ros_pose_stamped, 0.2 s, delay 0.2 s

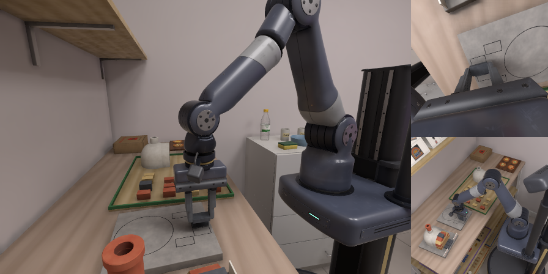R 492 70 60, 0 -1 -100, 100 -5 0, 39. Base. Camera 592 465 335, -27 -94 -22, -96 28 -1
pose: {position: {x: 0.4919, y: 0.0697, z: 0.0600}, orientation: {x: 0.723, y: 0.691, z: -0.003, w: 0.002}}
gripper: {position: 0.0390}
base: {forward: 0.0000, left: 0.0000, turn_left: 0.000}

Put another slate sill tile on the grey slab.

pose: {position: {x: 0.4912, y: 0.0780, z: 0.0489}, orientation: {x: 0.724, y: 0.690, z: -0.002, w: 0.000}}
gripper: {position: 0.0336}
base: {forward: 0.0001, left: -0.0001, turn_left: 0.000}
